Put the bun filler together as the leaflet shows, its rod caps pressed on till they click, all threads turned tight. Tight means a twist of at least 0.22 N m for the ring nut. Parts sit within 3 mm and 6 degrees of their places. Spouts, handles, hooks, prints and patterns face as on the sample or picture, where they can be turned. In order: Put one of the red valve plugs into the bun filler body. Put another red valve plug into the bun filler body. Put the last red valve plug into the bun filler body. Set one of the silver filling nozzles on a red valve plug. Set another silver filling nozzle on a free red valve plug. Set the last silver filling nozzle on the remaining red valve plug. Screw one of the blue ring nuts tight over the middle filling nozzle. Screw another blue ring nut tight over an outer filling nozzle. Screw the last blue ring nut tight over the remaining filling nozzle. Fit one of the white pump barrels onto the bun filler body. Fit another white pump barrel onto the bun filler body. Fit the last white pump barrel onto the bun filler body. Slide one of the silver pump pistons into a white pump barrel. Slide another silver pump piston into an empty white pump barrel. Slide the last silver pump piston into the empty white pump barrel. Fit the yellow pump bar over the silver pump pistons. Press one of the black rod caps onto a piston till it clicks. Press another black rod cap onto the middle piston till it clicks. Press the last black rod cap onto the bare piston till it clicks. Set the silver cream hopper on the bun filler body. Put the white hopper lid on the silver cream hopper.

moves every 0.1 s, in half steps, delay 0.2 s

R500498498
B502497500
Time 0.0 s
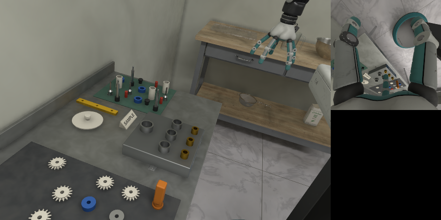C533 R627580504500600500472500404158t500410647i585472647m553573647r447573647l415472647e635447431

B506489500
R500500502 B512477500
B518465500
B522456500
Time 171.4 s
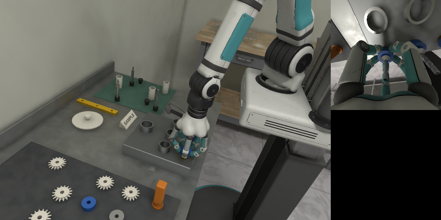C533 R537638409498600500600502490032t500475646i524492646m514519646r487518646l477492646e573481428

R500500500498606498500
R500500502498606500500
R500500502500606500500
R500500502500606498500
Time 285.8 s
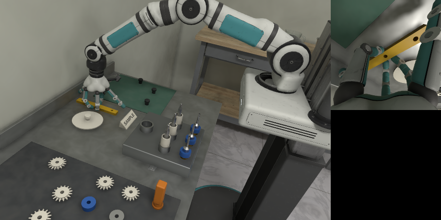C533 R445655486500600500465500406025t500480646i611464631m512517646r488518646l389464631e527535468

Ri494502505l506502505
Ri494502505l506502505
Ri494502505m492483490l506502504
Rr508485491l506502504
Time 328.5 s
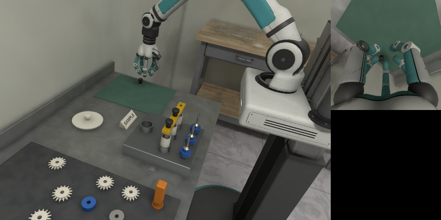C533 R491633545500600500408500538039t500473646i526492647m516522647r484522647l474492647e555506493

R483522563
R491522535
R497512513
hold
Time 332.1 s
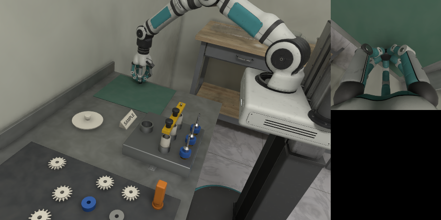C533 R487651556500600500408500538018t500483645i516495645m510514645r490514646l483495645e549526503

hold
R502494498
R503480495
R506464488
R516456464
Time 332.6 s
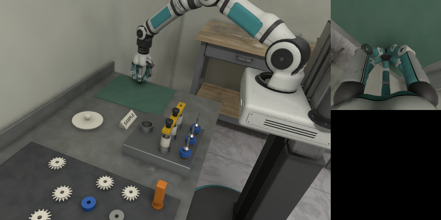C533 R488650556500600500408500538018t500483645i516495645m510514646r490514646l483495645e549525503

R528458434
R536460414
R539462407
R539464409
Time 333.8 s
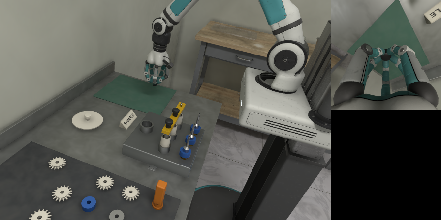C533 R509625504500600500408500538018t500483645i516495645m510514646r490514646l483495645e567485473

R540464411
R540462411
R540462411
R539464409
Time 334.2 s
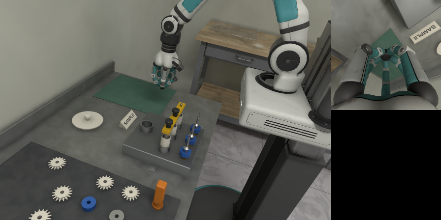C533 R516619487500600501408500538018t500483645i516495645m510514646r490514646l483495645e579477462

R539464409
R540462411
R538462414
R534468423
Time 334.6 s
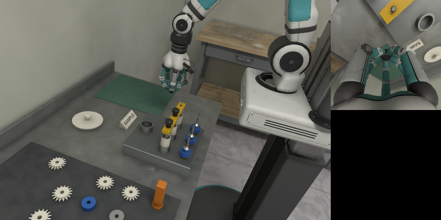C533 R524611467500600501408500538018t500483645i516495645m510514646r490514646l483495645e593472453

R529476436
R518494461m472462451r527460449l546513452
R508510482
R503512495
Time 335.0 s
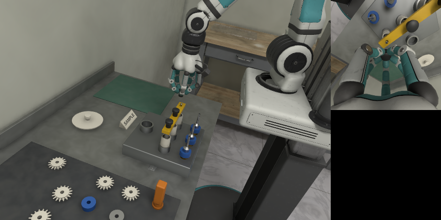C533 R531605451500600501407499538018t500483645i516495645m510514646r490514646l484495645e603470450

hold
Rm473462451r528460449l545515452
hold
hold
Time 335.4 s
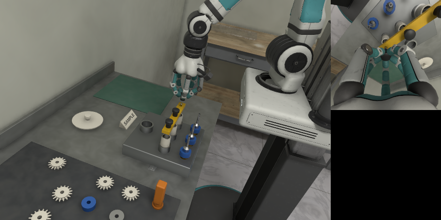C533 R532607450500600500408500538018t500483645i516495645m509514645r490514646l484494645e601470450

hold
R501500504
R499500506
hold
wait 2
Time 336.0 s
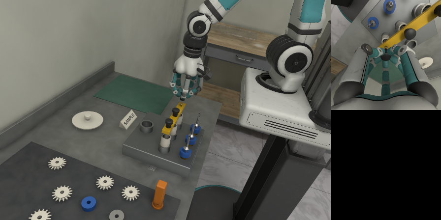C533 R531607451500600500408500538018t500483645i516495645m509514645r490514646l483495645e601470450

R502502502502498502500
R504506499503498503500
R504508499503500503500
R502510502502500502500
R500510502
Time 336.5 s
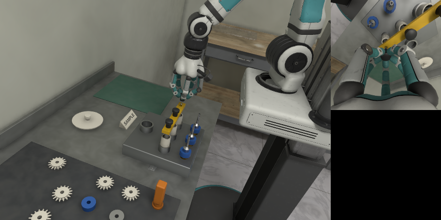C533 R532609451498600502407498537018t500483645i516495645m509514645r490514646l483495645e601470450

R500510502
R500510502
R502510502
R502510502
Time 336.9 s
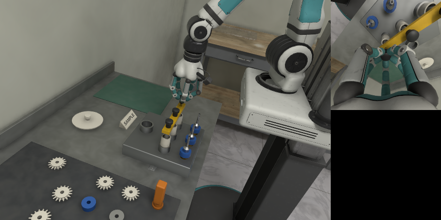C533 R531611451499600502407498537018t500483645i516495645m509514645r490514646l483495645e598471449

R503510503t499534472i456514454
R503510503
R502510502
R502508502
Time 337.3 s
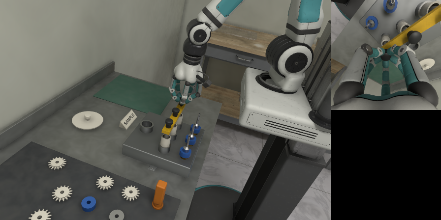C533 R532614451499600502407498537018t500483645i516495645m509514645r490514646l483495645e596471449

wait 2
R500508502
R502510502
R502512502
R502516502
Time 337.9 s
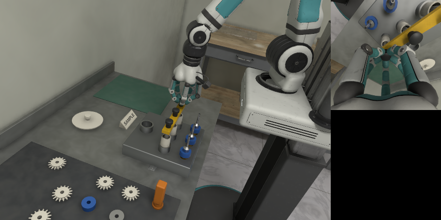C533 R531614451498600502407498537018t500483645i516495645m509514645r490514646l483495645e595471449

R502518502t500534471i455514452m473462452r529461450
R502520502
hold
hold
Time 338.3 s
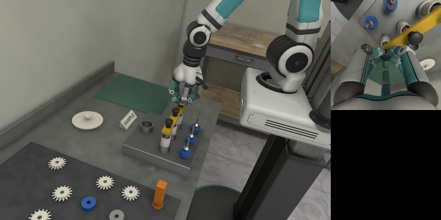C533 R531615451498600502407497537018t500483644i516496645m509514645r490514646l483495645e594471449

R505512503
R505506503
R502506502
hold
hold
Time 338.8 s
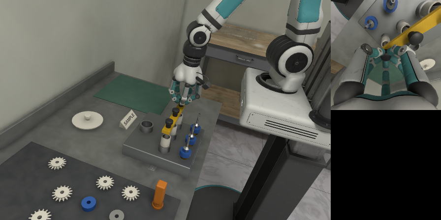C533 R532614451498600502407498537018t500483644i516496645m509514645r490514646l483495645e595471449

hold
R502502502
Rt500527480i462512467m477468467r524467465l538512467
R502500502t500510494i485505491m491487491r510486491l515505491
Rt500499500i499500500m500499500r501500500l501500500
Ri500500499m500501500r500501500l500500499
Ri500500499l500500499
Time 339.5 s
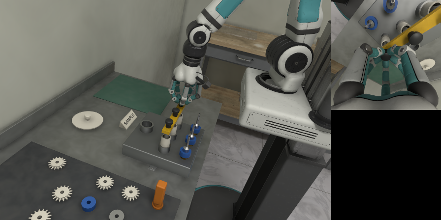C533 R532614451498600502407498537021t500481645i517495646m510515646r489515647l482495646e595471449

Rt500500499i500500499m500500499r500500499l500500499
Rt500498499i502500499m501501499r499501499l499500499
Rt500493500i506498500m504505499r496505499l494498500
Rt500491501i508497501m506506500r495507500l493497501
Rt500494502i506497502m505505501r496505500
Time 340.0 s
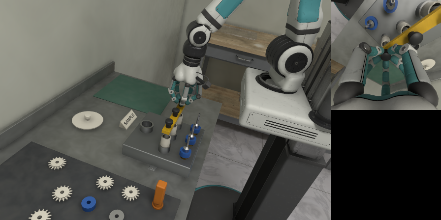C533 R532614451499600502407498537027t500478644i520494645m512518645r487517646l479494645e595471449

R500496502t500499501m502502501l498499501
R500478500t500501501i500499501r500500501
R500460492t500497500i503499500m502503500r498503500l497499500
R493458459t500493500i506498500m504505500r496505500l493498500
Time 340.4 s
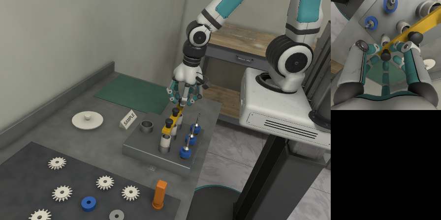C533 R531612450499600502407498537039t500473646i526491647m516522646r484522647l474492647e597471449

R483468424t500490500i509497500m506508500r495508500l490497500
R476482403t500489500i511497500m507509500r494509500l489496500
R474492395t500489500i512496500m507510500r493510500l489496500
R474496391498500498500t500489500i512496500m507510500r493510500l489496500
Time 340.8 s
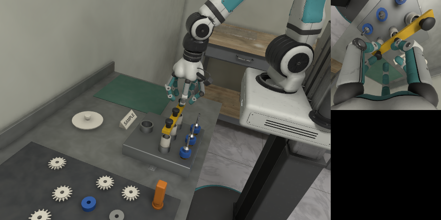C533 R528606436498600503407497537057t500463646i534489647m521529646r479529646l465489646e599471447

R474496391t500489500i511496500m507510500r493510500l489497500
R474496393t500489500i511496500m507510500r493509500l489497500
R474496393t500489500i511497500m507509500r493509500l489496500
R474496391t500489500i512497500m507509500r493510500l488496500
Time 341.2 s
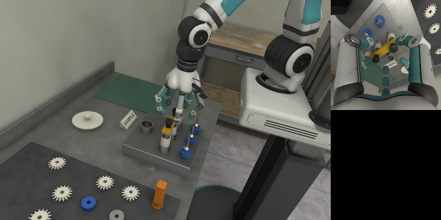C533 R522605413499600503407498537085t500449646i547484647m529541646r471541646l453485647e591473441

R474496391t500489500i512496500m507510500r493510500l488496500
R476496393496500499500t500489500i511496500m507510500r493510500l488496500
R476496393t500489500i511496500m507510500r493509500l489496500
R474494393t500491500i509497500m506508500r494508500l491497500
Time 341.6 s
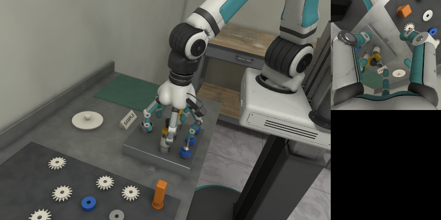C533 R516604389500600502407499537113t500435646i561480647m538552646r462552647l439480647e582477431

R474494393
R474494393
R474496393
R477496397
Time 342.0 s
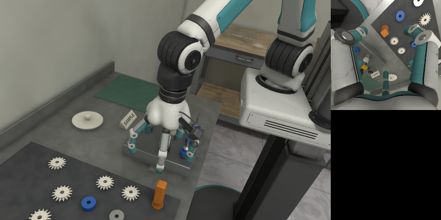C533 R510604365500600501407499537131t500427647i570477647m543560647r457560647l430477647e575483419

R479496406
R484494430
R490496455
R497496478496500501500
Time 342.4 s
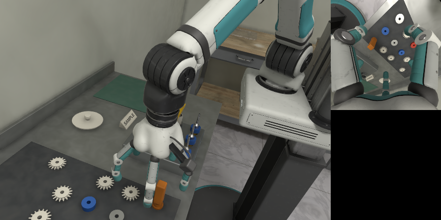C533 R505603344500600501407499537132t500426647i570477647m544560646r457560647l430477647e569492408

hold
hold
R500498502500500500500
hold
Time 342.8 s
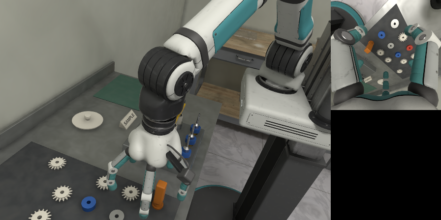C533 R505603342500600500407500537132t500426647i570477647m544560646r457560647l430477647e569493407

hold
B500501500
B502508500
B507521500
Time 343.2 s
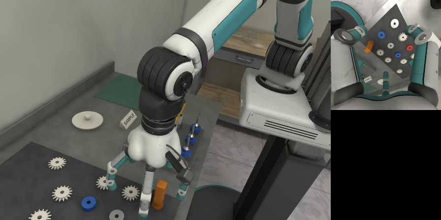C533 R504603342500600500407500537132t500426647i570477647m544560646r457560647l430477647e569493407

B511536500
B515547501
B516554501
B517555501
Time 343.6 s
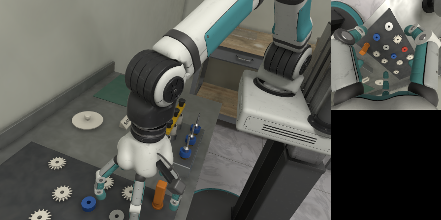C533 R495603327500600500407500537132t500426647i570477647m544560646r457560647l430477647e561494395

B516551500
B513543501
B509532501
B505517500
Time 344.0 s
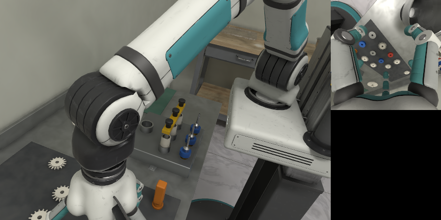C533 R484603310500600500407500537132t500426647i570477647m544560646r457560647l430477647e548493376

hold
hold
hold
hold
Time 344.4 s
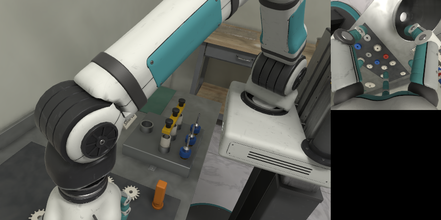C533 R482602307500600500407500537132t500426647i570477647m544560646r457560647l430477647e546493372

hold
R502500500
hold
hold
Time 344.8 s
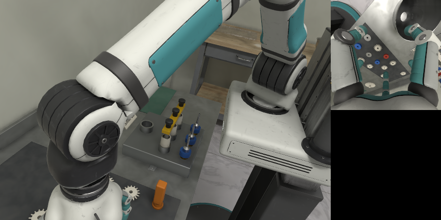C533 R482603307500600500407500537132t500426646i570477647m544560646r457560647l430477647e546493372

hold
hold
R498500482
R491504461
R484510436500502500500
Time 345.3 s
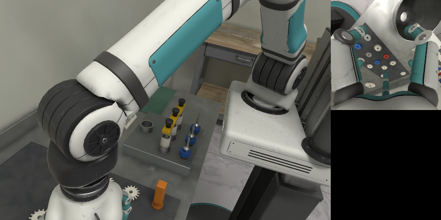C533 R482603306500600500407500537132t500426647i570477647m544560646r457560647l430477647e546494371

R480512418500504500500
R478512411
R480512416498502500500
R487514441
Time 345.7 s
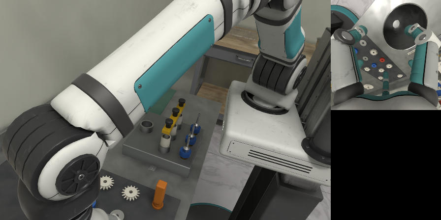C533 R477606289500600501408500539132t500426646i570477647m544560646r457560647l430477647e540507360

R494516471498502502500
R498510490
hold
hold
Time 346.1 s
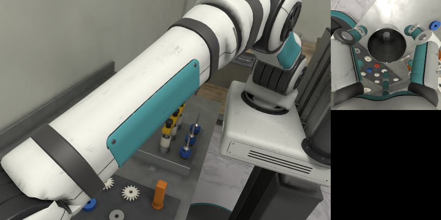C533 R475609280500600500408500540132t500426646i570477647m544560646r457560647l430477647e538516355

hold
hold
hold
R504496501
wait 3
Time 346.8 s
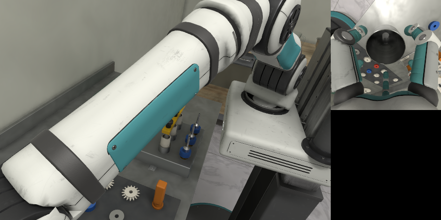C533 R475609280500600500408500540132t500426646i570477647m544560646r457560647l430477647e538516355

R503516503
R503534503
R501548504
R500548502500500500500
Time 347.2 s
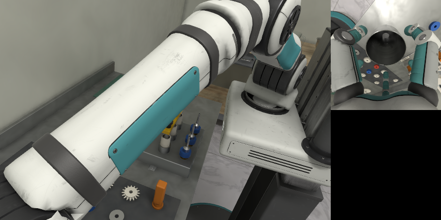C533 R475613280500600500408500540132t500426646i570477647m544560646r457560647l430477647e538517354

R502538502
R502524502
R502512502
hold
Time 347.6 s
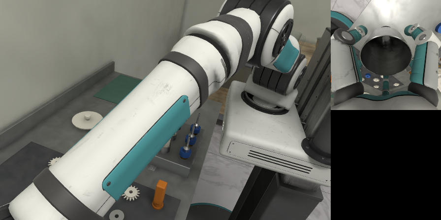C533 R475621280500600500408500540132t500426646i570477647m544560646r457560647l430477647e536521353

hold
Rt500504500m499498500r501499500l501501500
Rt500507500i497501500m497496500r503496500l504502500
Rm497496500
Rt500503500i496501500m497496500r503496500l504501500
Ri496501500m497496500r503496500l504501500
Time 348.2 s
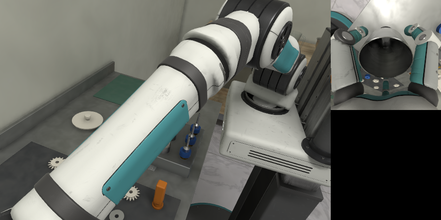C533 R475622280500600500408500540123t500432646i568478647m541557646r459557647l433478647e536521353

Ri496501500m497496500r503496500l504501500
Rt500501500i496501500m497496500r503496500l504501500
Rt500502500i496501500m497496500r503496500l504501500
Rt500503500i496502500m497496500r503496500l504501500
Rt500503500i496502500m497496500r503496500l505502500
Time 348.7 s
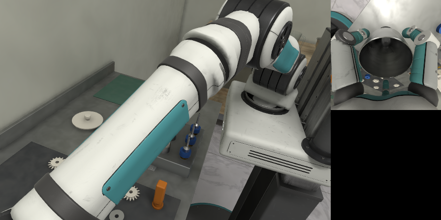C533 R475622280500600500408500540115t500433646i563479647m538552646r462552647l438480647e536521353

Rt500501500i496502500m499500500r499500500l500501500
Rt500509500i486504499m491487499r509488499l514505499
Rt500521499i471509496m481474495r519474495l530509496
Rt500530495i459513490m474464489r527464489l542513489
Rl541513490
Rm475466489r525467489
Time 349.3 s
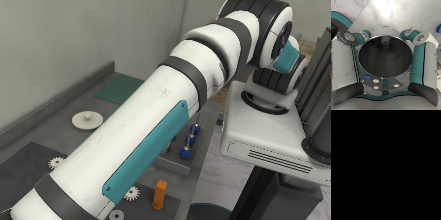C533 R475622280500600500408500540107t500437646i559480647m536549646r464549647l441481647e536521353

hold
Rl540512490
hold
R503494503
R503476503
R503454503
R503428512
R504414528500500498500
R509432561500502498500
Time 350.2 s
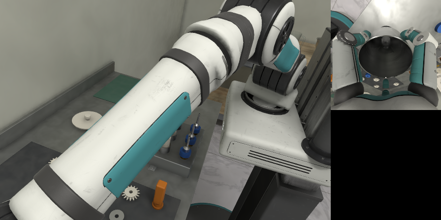C533 R475616280500600500408500540107t500437646i559480647m536549646r464549647l441481647e538516355

R514462591
R517482605500502498500
R517488607500504498500
R518494609502504498500
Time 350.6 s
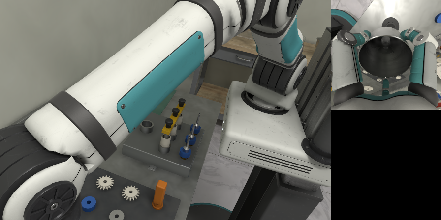C533 R477604298501600499409501541107t500437646i559480647m536549646r464549647l441481647e542500366

R518494609502504498500
R518492609500504498500i460514490r526467489l540511490
R518492609500504498500
R518492609502504498500
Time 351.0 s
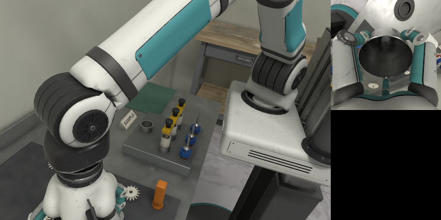C533 R481604321502600499410502544107t500437646i559480647m536549646r464549647l441481647e546489379

R515494607502504498500
R515494607501504496500
R518492609501504496500
R518492609500504498500
